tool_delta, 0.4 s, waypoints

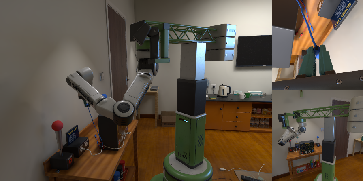R -321 281 990, -15 88 44, -94 0 -33, 13. Base. Camera 1376, -1 20 98, 100 3 0

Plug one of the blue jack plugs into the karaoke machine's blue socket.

R447491354494478492487 B500500500
